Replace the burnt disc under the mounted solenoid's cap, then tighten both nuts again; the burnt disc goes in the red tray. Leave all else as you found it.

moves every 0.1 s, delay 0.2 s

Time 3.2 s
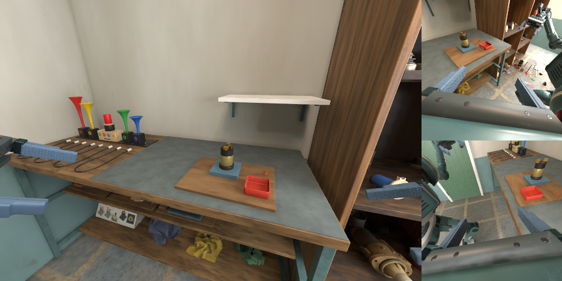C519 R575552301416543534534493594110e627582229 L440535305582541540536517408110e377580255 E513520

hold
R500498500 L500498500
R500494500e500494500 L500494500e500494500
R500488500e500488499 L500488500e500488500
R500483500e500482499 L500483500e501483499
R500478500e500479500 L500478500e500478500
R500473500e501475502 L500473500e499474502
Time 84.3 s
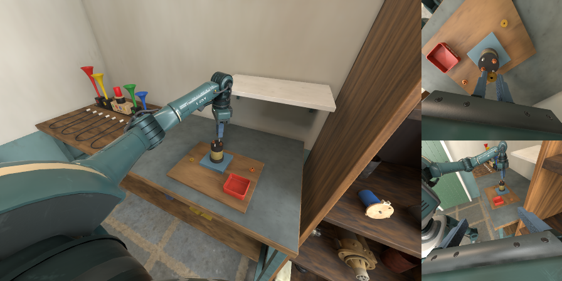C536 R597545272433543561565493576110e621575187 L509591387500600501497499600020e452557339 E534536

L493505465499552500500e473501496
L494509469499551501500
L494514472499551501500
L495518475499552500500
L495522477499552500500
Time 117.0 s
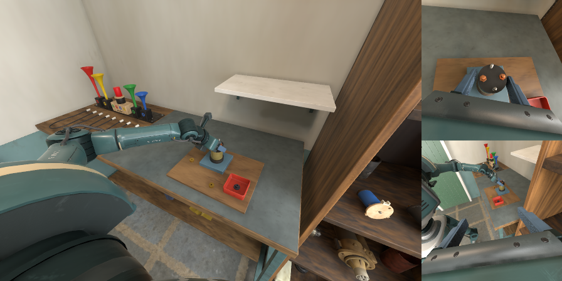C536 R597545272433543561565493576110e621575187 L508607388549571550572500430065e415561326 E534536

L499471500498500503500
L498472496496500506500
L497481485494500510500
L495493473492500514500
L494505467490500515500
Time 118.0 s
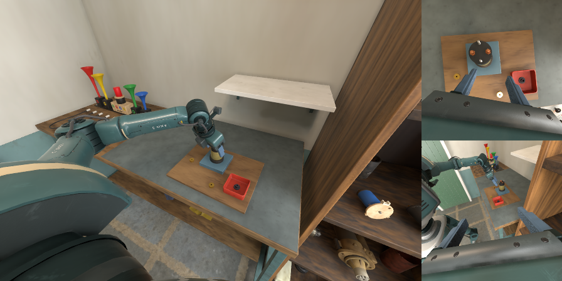C536 R597545272433543561565493576110e621575187 L504601368521593529570506429065e421558330 E534536

L494526468486501511500e511505504
L494526470486501510500
L496523478488502509500
L497520486490501507500
L499511493
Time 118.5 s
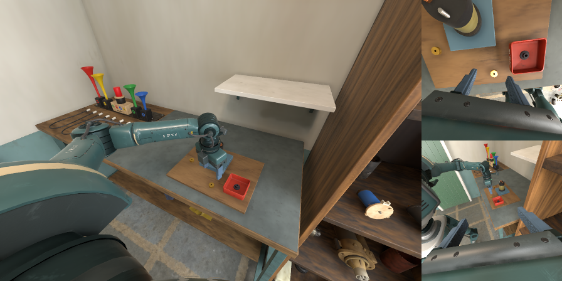C536 R597545272433543561565493576110e621575187 L502615352503600505567502426065e427561332 E534536

L499504497498500501500
hold
hold
L500514500500501500470
L499526499
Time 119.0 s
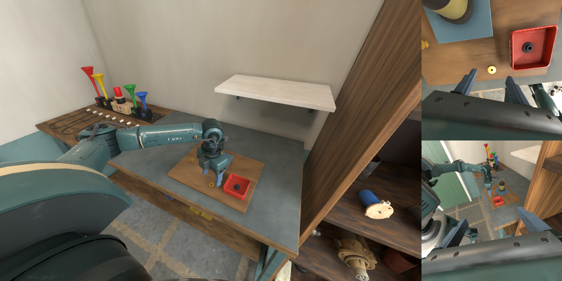C536 R597545272433543561565493576110e621575187 L501618350500600500567500425065e428562332 E534536

L499527499500501500500
L500519500
L500511500
hold
hold
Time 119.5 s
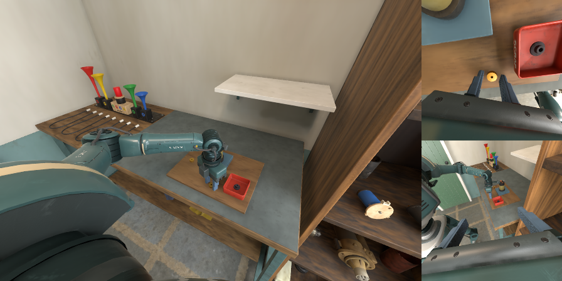C536 R597545272433543561565493576110e621575187 L501628350500600500566500425035e429566331 E534536

hold
L501499500500500500466
hold
L500500500
hold
hold
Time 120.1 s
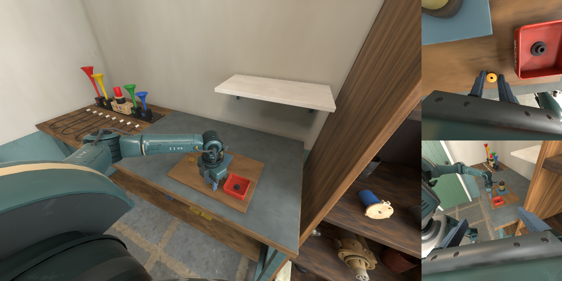C536 R597545272433543561565493576110e621575187 L501628350500600500566500425021e429566331 E534536

hold
L500495501500497500500
L500485502500490500500
L502473507500477500500
L504465514500462500500
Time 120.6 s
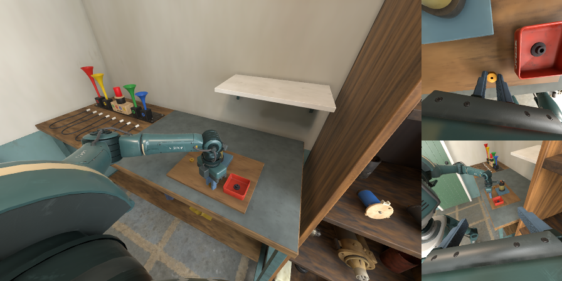C536 R597545272433543561565493576110e621575187 L501626350500600500570500429020e429565332 E534536

L506461520500451500500
L506460521500446501500
L507461522500446501500
L507463523501446500500
L507467525501446500500e517488508
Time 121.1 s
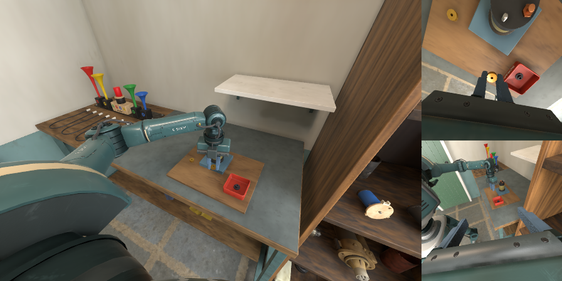C536 R597545272433543561565493576110e621575187 L503608358500600500600500495020e432562334 E534536

L508472529500445500500e520488508
L509479532500446500500
L511485536501446500500
L511492540501446501500
L512497542501447500500
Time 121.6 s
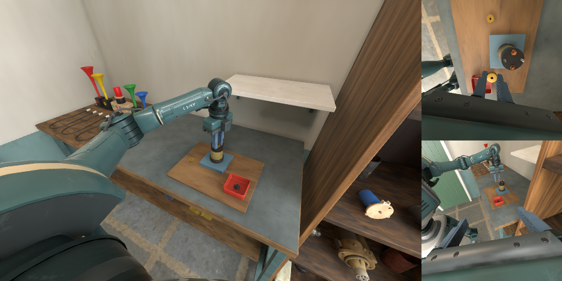C536 R597545272433543561565493576110e621575187 L508592375500600499551500586020e445556339 E534536

L511503538501450500500
L508508527502458500500
L504510515501470500500
L501506506501486500500
hold
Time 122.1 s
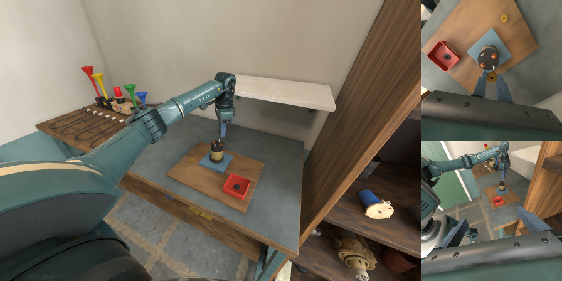C536 R597545272433543561565493576110e621575187 L512594391500600499474501597020e460554340 E534536

hold
L495504499500492500500
L491508497500486500500
L492509497500489500500
L497507499
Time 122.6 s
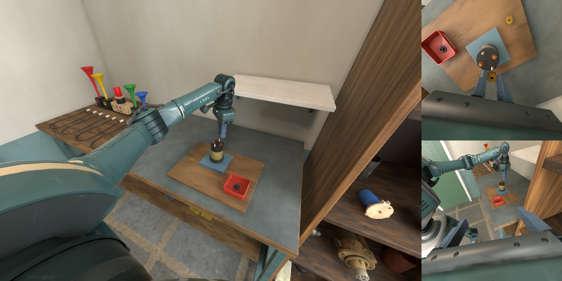C536 R597545272433543561565493576110e621575187 L511596391500600500464500593020e459554340 E534536

L500505500
L501505500
hold
hold
hold
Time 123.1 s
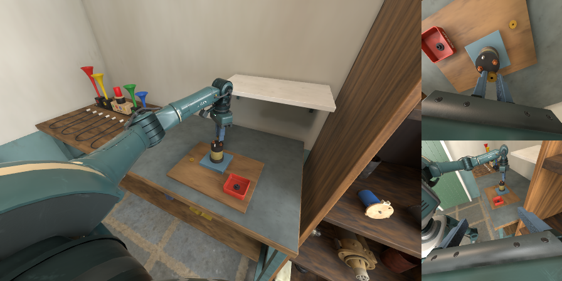C536 R597545272433543561565493576110e621575187 L510599391500600500458500591020e457557339 E534536

L500502500
L500504500
L500505500
L500504500500504500500
L500503501500523500500
L500503501500543500500
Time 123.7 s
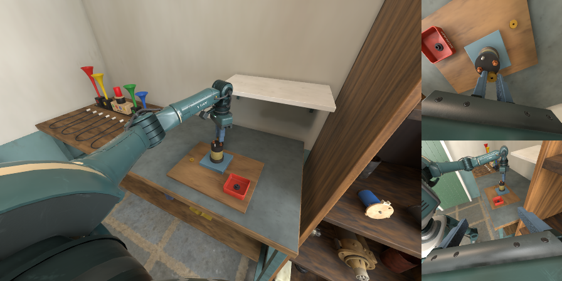C536 R597545272433543561565493576110e621575187 L510600391500600500459500591020e457557339 E534536

L500503501500554500500
L500503501500557500500
L500503501499558500500
L500503501499558500500
L500503501500558500500
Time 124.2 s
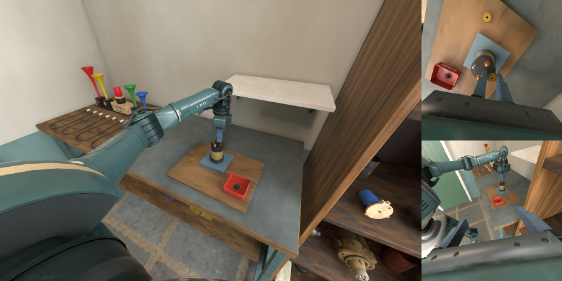C536 R597545272433543561565493576110e621575187 L510600391500600500538500593020e456556340 E534536

L500503502500557500500
L500503502500558500500
L500503502500557500500
L500503502500557500500
L501503502500558500500
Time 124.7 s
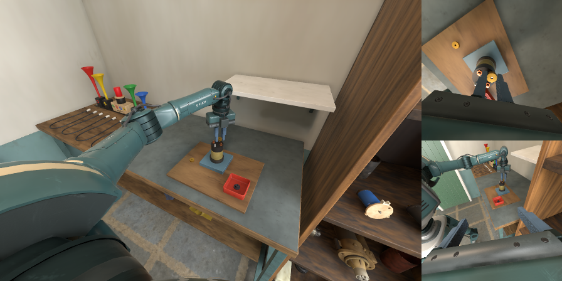C536 R597545272433543561565493576110e621575187 L510600391500600500599500516020e455554340 E534536

L501503502500558501500
L501503502500558501500
L501503502500558500500
L501503502500558500500
L501503501500557500500
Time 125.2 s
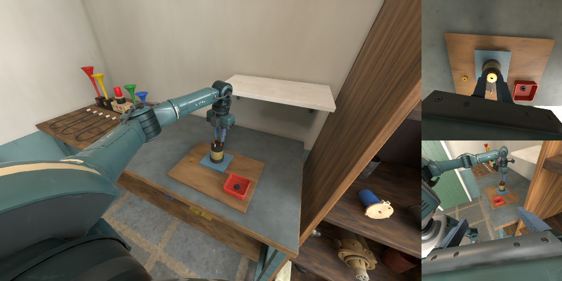C536 R597545272433543561565493576110e621575187 L510600391500600500572500430020e455552340 E534536

L502503501499558500500
L502503501499557500500
L502504501499558500500
L501504501499558500500
L501504500499558500500
